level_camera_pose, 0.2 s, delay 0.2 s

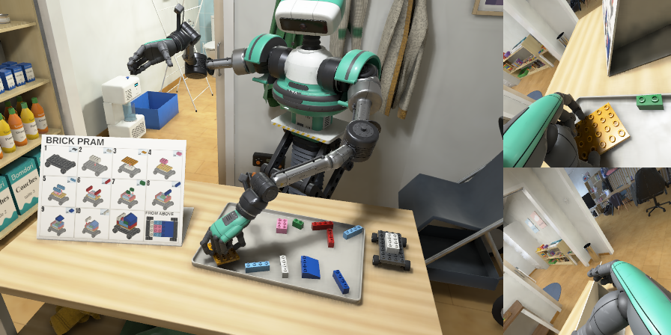R -299 296 1169, 6 34 -94, -100 3 -5, 96, tips 15 -12 123, 21 106 124, 4 106 125, -13 107 122, -28 104 102. L -63 710 808, -1 100 0, 93 1 37, 35, tips 15 -13 113, 15 -81 113, 6 -44 66, -10 -42 58, -22 -41 53. Camera 732, 1 48 88, 100 -2 0
R425574542506534406400503495096t500500500i500500500m500500500r500500500l500500500 L484678452499600500593501537035t500500500i500500500m500500500r500500500l500500500

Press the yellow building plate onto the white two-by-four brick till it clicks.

L485675452499600500593501537020t501486497i502514497m500499497r500499498l500499498
